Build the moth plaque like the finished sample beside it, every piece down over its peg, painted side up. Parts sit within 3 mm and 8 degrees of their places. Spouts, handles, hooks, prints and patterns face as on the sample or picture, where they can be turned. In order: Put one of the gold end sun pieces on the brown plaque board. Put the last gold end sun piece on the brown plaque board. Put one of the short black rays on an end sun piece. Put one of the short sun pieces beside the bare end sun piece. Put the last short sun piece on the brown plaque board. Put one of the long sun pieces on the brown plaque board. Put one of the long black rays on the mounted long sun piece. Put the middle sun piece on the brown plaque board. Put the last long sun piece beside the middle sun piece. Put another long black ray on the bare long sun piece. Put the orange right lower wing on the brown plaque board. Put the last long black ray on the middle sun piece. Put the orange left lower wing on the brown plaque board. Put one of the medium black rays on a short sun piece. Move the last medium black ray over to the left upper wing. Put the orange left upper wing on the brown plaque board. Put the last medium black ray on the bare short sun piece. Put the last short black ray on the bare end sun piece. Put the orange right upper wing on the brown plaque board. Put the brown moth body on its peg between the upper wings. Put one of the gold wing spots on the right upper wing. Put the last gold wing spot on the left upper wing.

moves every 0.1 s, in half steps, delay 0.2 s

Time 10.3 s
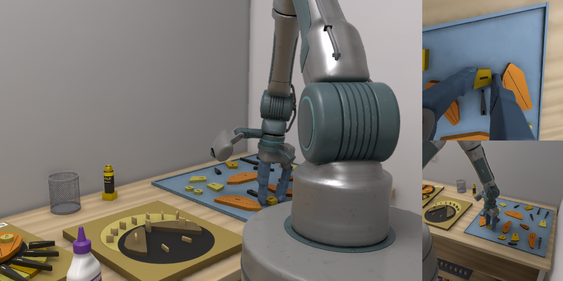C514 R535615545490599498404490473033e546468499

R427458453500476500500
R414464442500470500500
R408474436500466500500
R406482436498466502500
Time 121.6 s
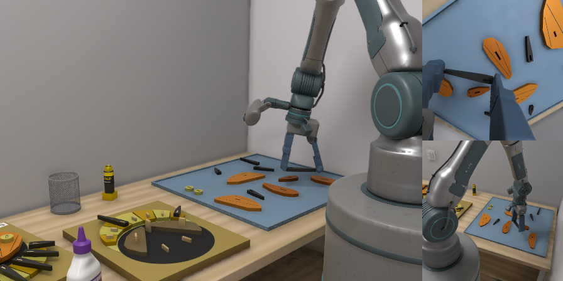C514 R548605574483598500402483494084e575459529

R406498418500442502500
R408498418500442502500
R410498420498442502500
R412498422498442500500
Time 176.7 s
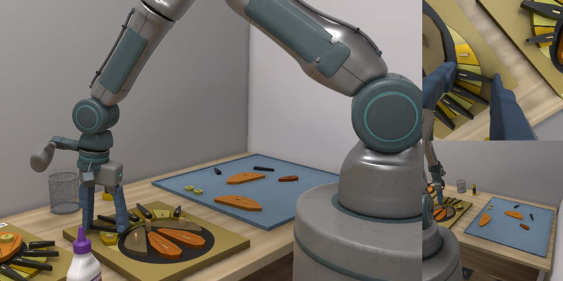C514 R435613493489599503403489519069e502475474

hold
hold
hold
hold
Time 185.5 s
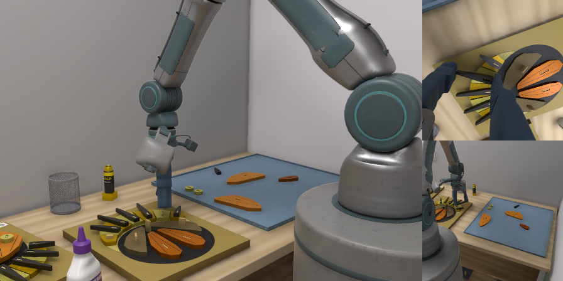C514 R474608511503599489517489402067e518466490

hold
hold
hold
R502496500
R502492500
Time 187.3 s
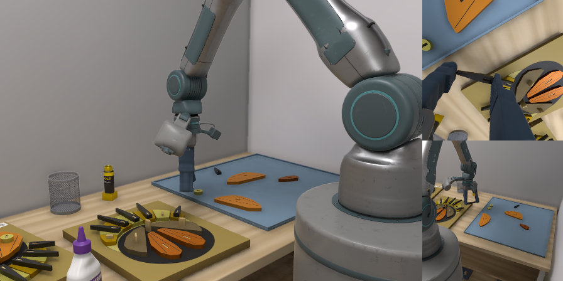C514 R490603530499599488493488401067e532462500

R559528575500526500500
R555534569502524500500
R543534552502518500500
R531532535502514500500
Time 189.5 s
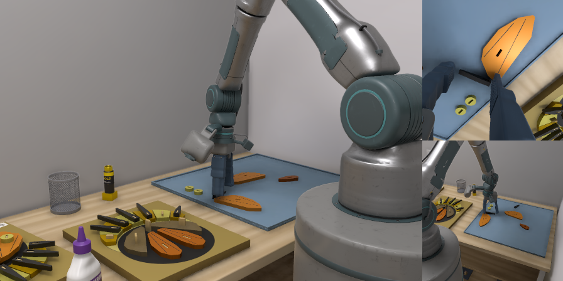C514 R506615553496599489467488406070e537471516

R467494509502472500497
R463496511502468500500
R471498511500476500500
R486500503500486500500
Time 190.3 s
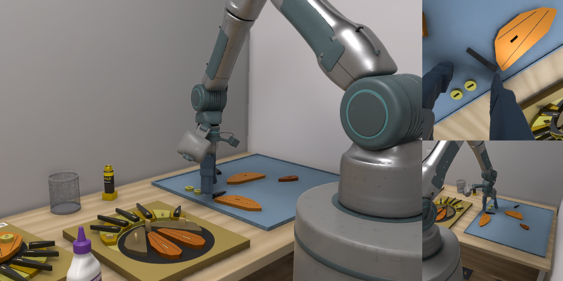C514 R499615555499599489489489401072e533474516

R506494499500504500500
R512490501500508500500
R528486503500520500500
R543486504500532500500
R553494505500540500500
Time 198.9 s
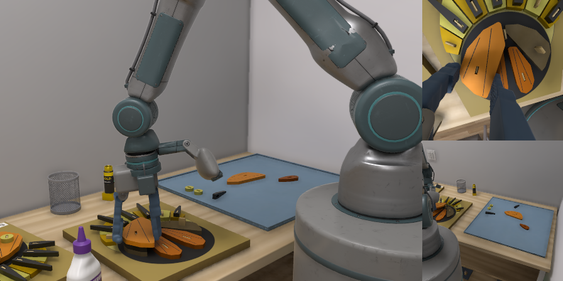C514 R473610475511599502597489520062e512463465

R504508500
R504506500
hold
hold
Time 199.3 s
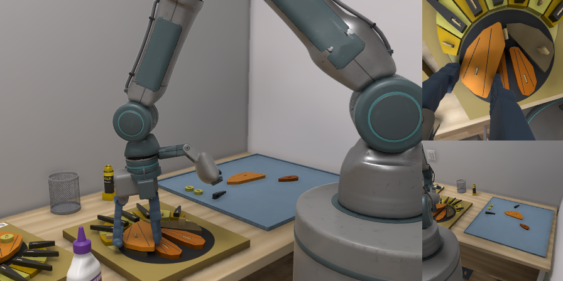C514 R473612475511599502597489520062e511464465

hold
R504498500500500500510
R504498500500500500504
hold
hold
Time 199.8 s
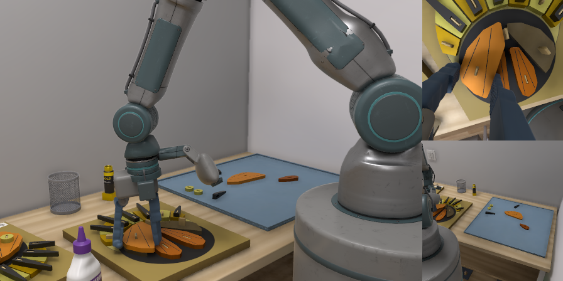C514 R473612475511599501597489520066e511464465

hold
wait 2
R502492498
R504486500500502500500
R509478507500508500500
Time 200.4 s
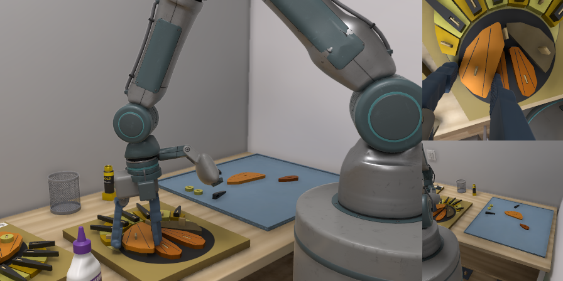C514 R473612475511599502597489520066e511464465

R514472521500516500500
R524470542500532500500
R534470563500550500500
R544478586500568500500
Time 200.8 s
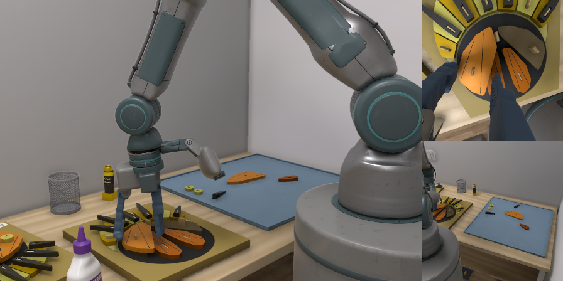C514 R475607479511599500599489509066e515461468

R547484600500578500506
R546492606500584500500
R544496608500586500500
R542498611502586498500
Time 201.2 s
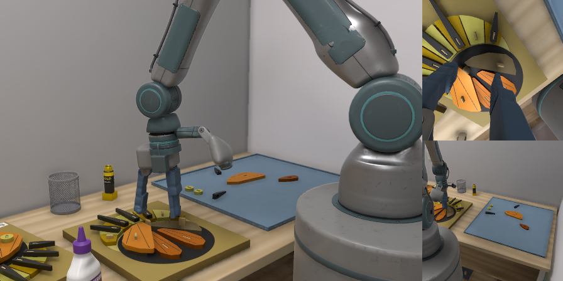C514 R483604498509599494591489459066e522459480

R542498611502584498500
R539498613502584500500
R537498617500584500500
R535504621500584500500
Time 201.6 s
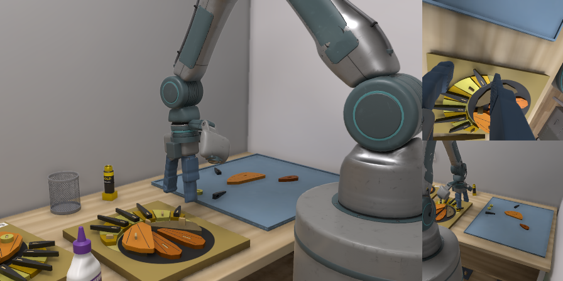C514 R491605520506599490552488415072e528460494

R533512621500584500500
R531522622502582500500
R529528618502580500500
R526530604502568500500
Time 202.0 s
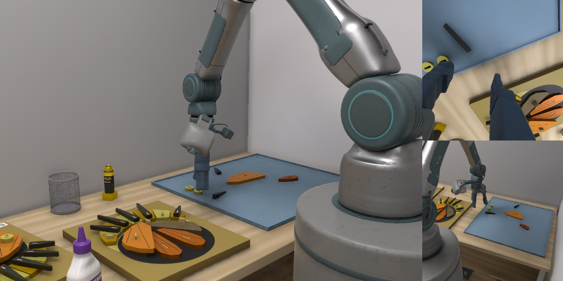C514 R497607544499599488496488401072e534466508

R522528582502552500500
R513522549502532500500
R506514524502516502500
R501506508
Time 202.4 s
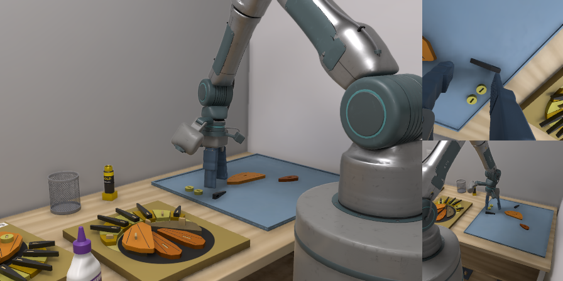C514 R502613561495599488458487410072e537474519

R502500502502500500500
R500498498
hold
hold
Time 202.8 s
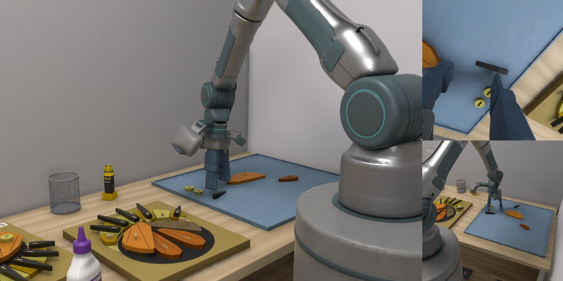C514 R502614562495599489456488411072e537474520

hold
hold
R500498498
hold
hold
R502498498
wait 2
R502500498
R502504500
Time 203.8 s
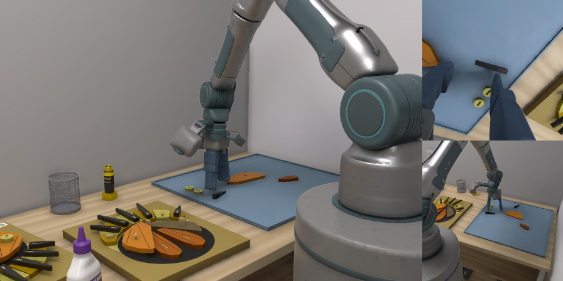C514 R502614562495599489456488411072e536475520

R504508500
R504508500
R506504497
R506500495
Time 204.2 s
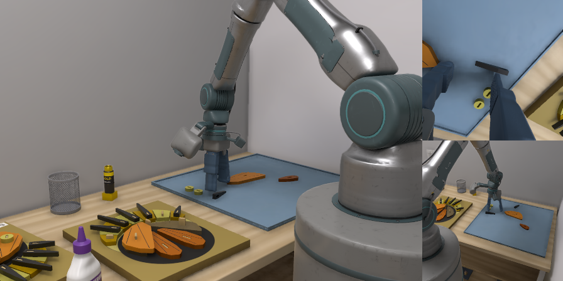C514 R502616562495599489456488411072e536476520

R506496495
R506494495
R508494495
R508494495
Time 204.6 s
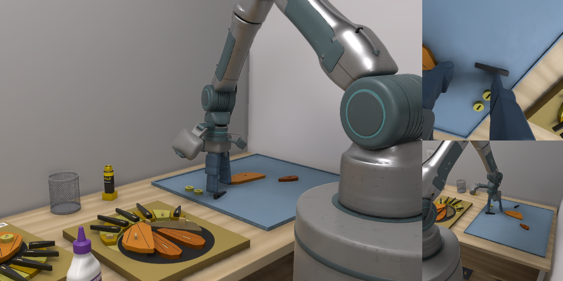C514 R503616562495599490456488411072e537475520

R508496495
R508496495
R510496495
R510494495
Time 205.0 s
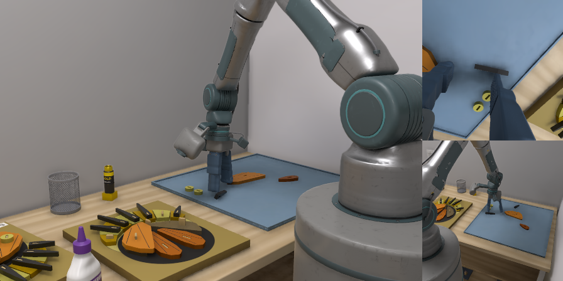C514 R504615561495599489456488411072e537474520

R509494493
R511494493
R511494493
R511492493
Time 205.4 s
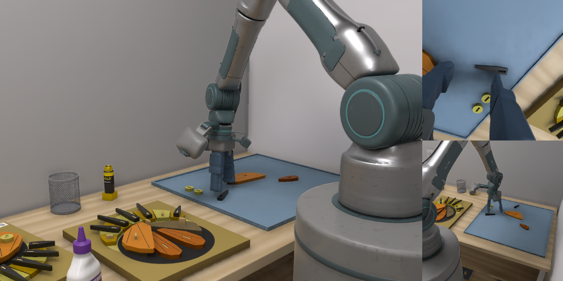C514 R506615560495599489456488411072e538473519

R509492489500498500500
R504494484500494500500
R500496476500492500500
R495498470500488500500
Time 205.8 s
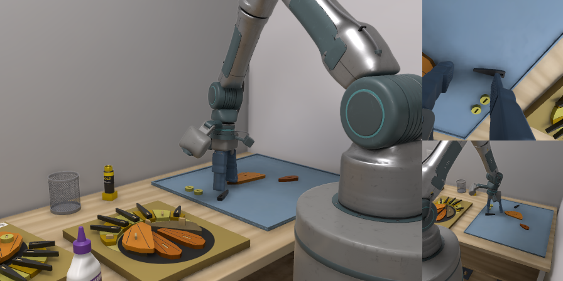C514 R507614558495599489458488410072e539471518

R495498470500488500500
R498498474500490500500
R500498482500494500500
hold
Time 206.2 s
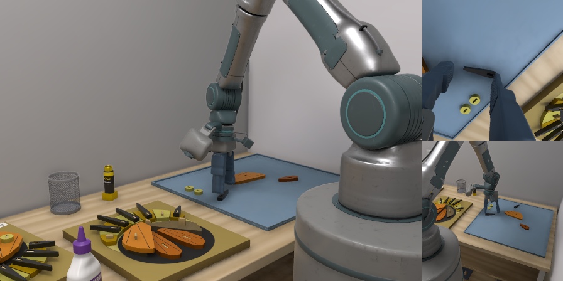C514 R506614553496599489465488407072e538470516

hold
hold
R502500498
R506506495
R505514493
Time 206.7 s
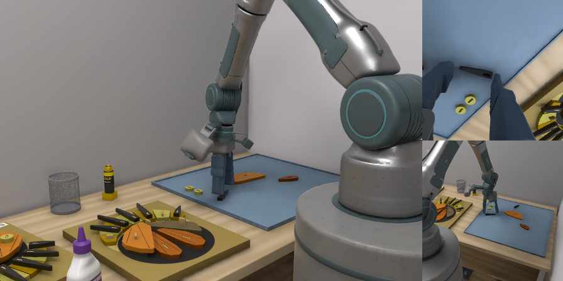C514 R506614552496599489466488407072e538470516

R504518496
R502516498
R502510500
R502504500
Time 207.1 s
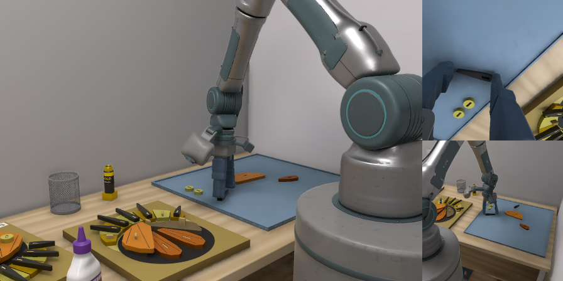C514 R507617552496599489466488407072e537472517

hold
R502498498500500500489
R502498498
hold
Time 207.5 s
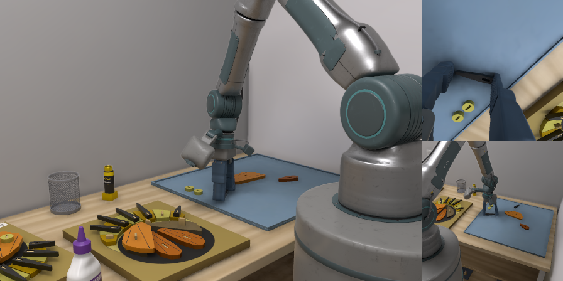C514 R507618552496599489466488407072e537472518

hold
hold
R500498498500500500492
hold
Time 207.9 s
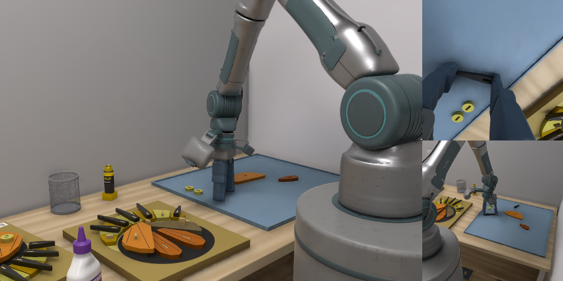C514 R507618552496599489466488407067e537472518

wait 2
R502496498
R497492494500498502500
R490482483500494502500
R477472468500488500500
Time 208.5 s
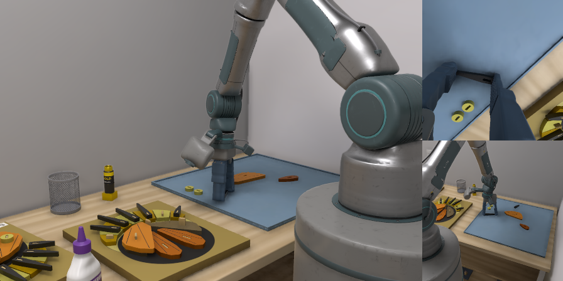C514 R507618552496599489466488407067e537472517

R463464449500482500500
R450460434500478500500
R443462423500474500500
R438464417500470500500
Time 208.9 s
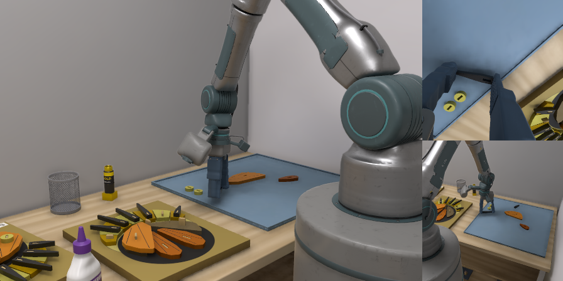C514 R501613545497599489475488404067e534467510

R438472415498470500500
R438482417498470500500
R440490419498470500500
R440496421498470502500
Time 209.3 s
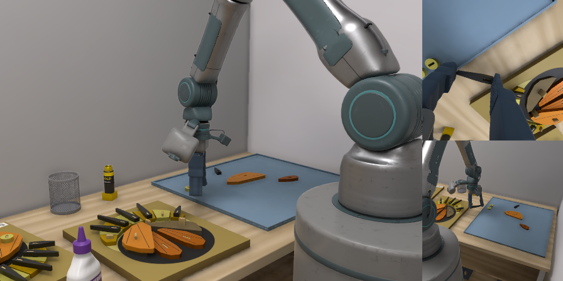C514 R489607529500599489494489401067e527463498

R447502431498474502500
R456508442498480502500
R470510461498486500500
R484508477
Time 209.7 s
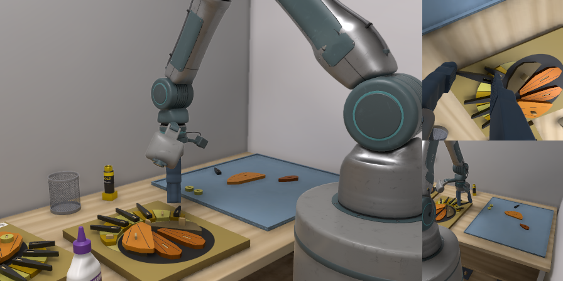C514 R477607514502599488514488402067e520464491

R495506490500496502500
R502502496500498502500
hold
hold
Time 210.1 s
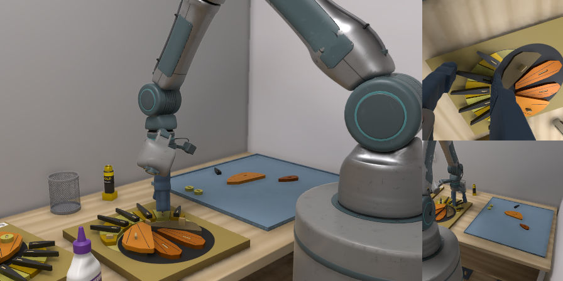C514 R474609510502599488519488403067e518466490

hold
R502498500
R502500500
hold
R502502500
hold
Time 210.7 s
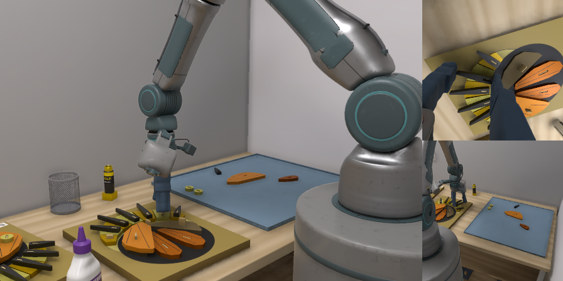C514 R474609510502599488519488403067e518466490

R502502500
R502500500
R502500500
R502502500
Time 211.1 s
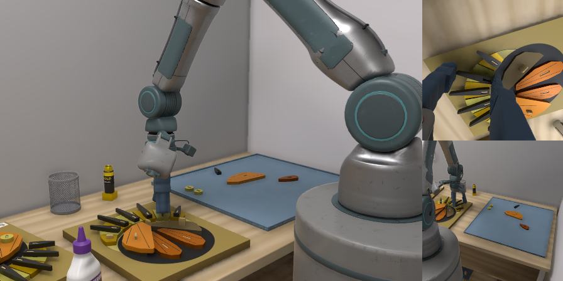C514 R474610510502599488519488403067e517467490

R504504498
R504506498
R502496500
hold
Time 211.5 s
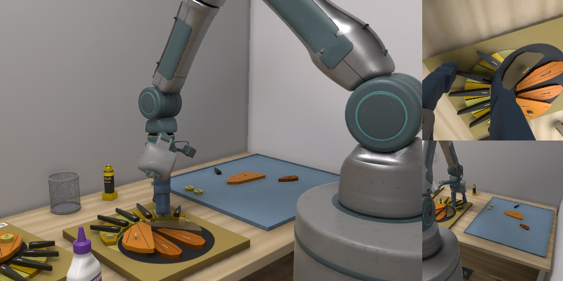C514 R474611510502599488519488403067e517467490

hold
hold
hold
R502496500
R502492500
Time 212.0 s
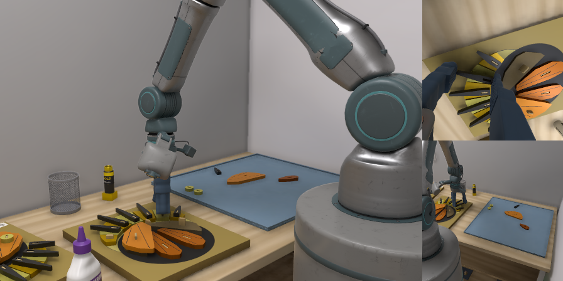C514 R474610510502599488519488403067e517467490

R502490500
R504494500
R504500498
hold
R502502500
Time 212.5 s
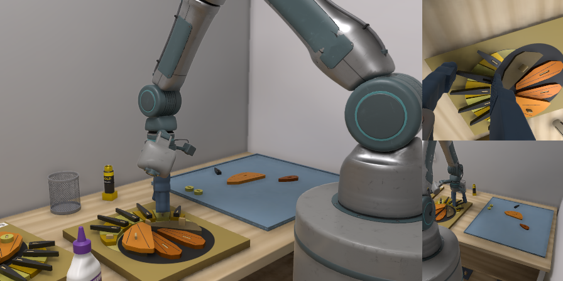C514 R474610510502599488519488403067e518466490

R502502500
R502502500
R502502500
R502506500
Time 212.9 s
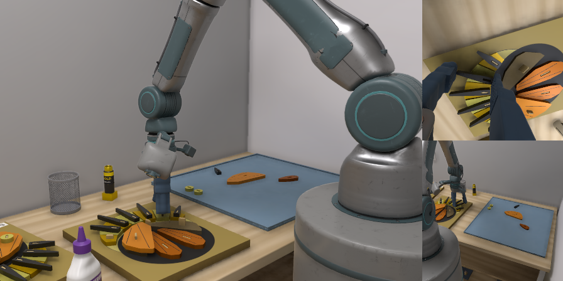C514 R474610510502599488519488403067e517467490

R502506500
R502506500
hold
hold
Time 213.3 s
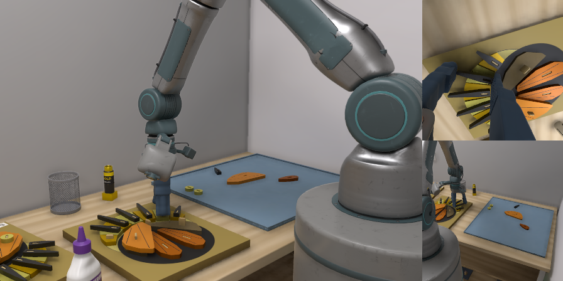C514 R474612510502599488519488403067e517468491

hold
R502498500500500500510
R502498500500500500504
hold
hold
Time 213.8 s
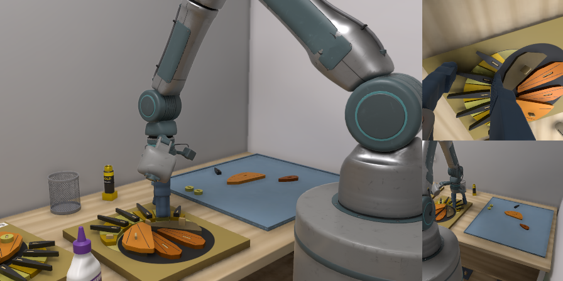C514 R474612510502599488519488403069e516468491

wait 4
R502496500
R502490500
R502484500
R504476500
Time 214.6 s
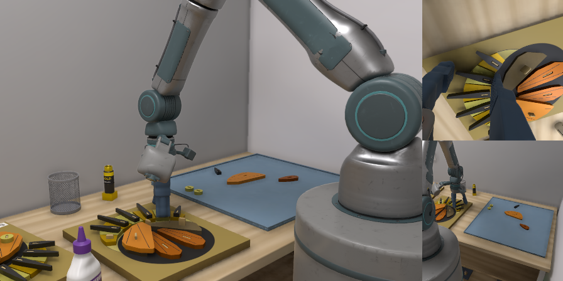C514 R474612510502599488519488403071e516468491

R507474505
R510476519
R516482541
R526490568502498500500
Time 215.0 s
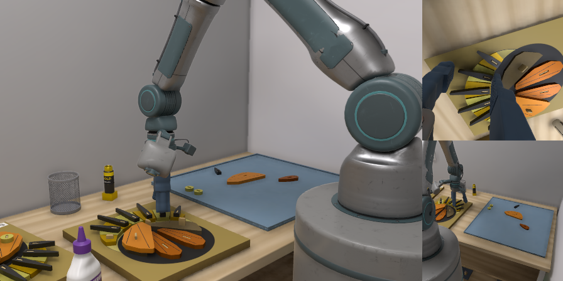C514 R474608511502599488519488403071e519465490

R534494589502496502493
R540498605502496502500
R542498611502496500490
R543498613
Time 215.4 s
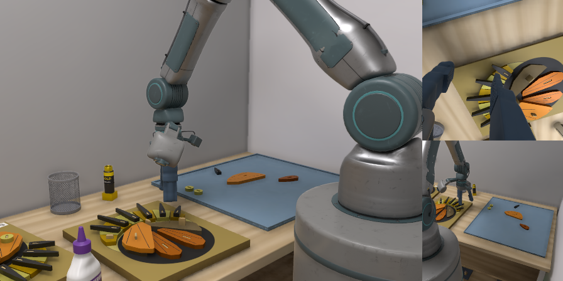C514 R480607528501599488521488403071e523466498

R541496613502496500497
R543496613504496500500
R543496613504496500495
R543498613504496500500
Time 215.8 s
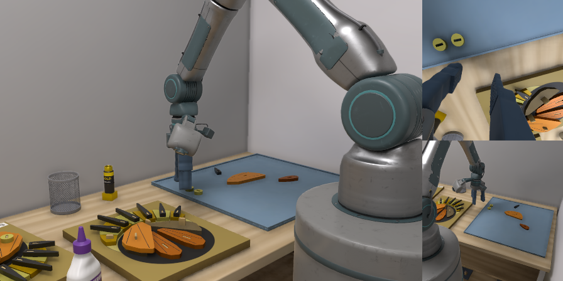C514 R487607547502599489523488403058e529471510

R541498613
R541498613504496500500
R541498613504496500500
R541502613504496500500
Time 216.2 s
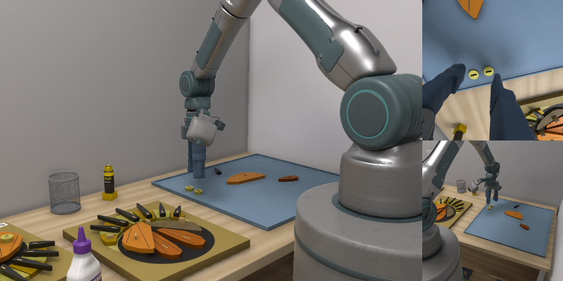C514 R495607570502599490526490404053e533478521

R540508611502496500500
R540516609502496500500
R537522599
R530526582504498502500
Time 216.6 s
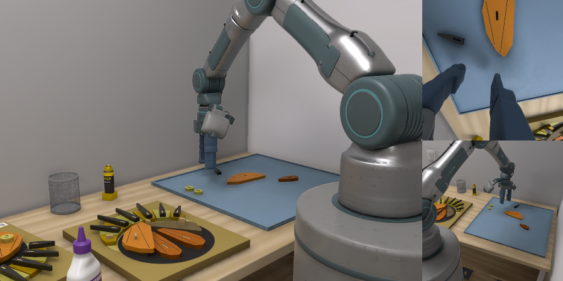C514 R503609596502600490529490405053e538489532

R522526560
R513520535504498500500
R505512516
hold
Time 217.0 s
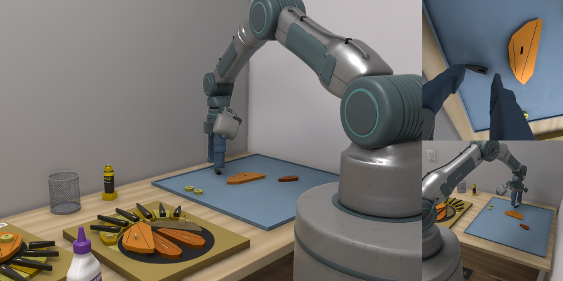C514 R508613609502600491530491405053e541501539

hold
hold
R500498498
R498502496500502500500
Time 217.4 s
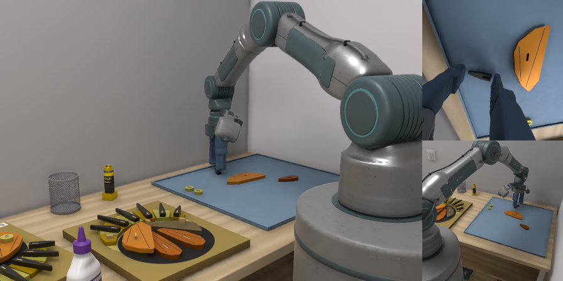C514 R508615610502600492530492405053e540501539

R496506496
R496512496500502500500
R498514498
R502512498
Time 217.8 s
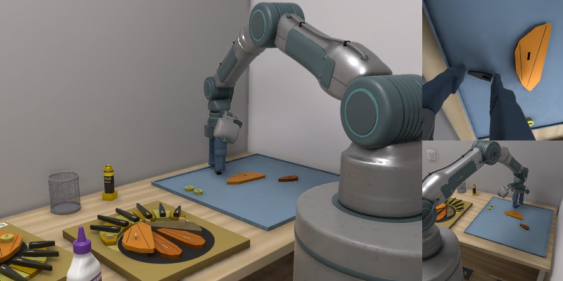C514 R508617610502600492529492405053e540503540

R502506498
hold
R500498496500500500489
hold
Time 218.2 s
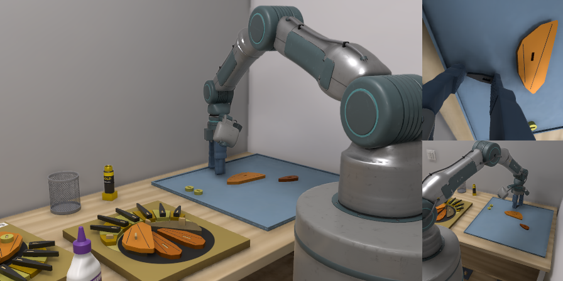C514 R508618610502600492529492405053e540504540

hold
R502498498
hold
hold
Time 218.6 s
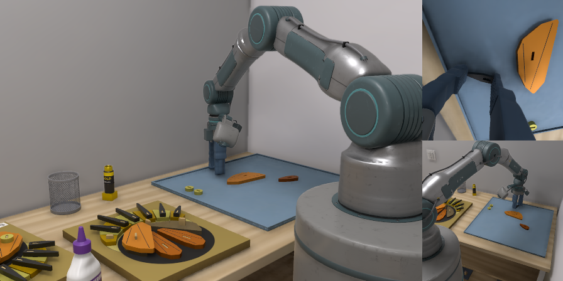C514 R508618610502600492529492405049e540504540

R500498498500500500492
hold
hold
hold
R502496496
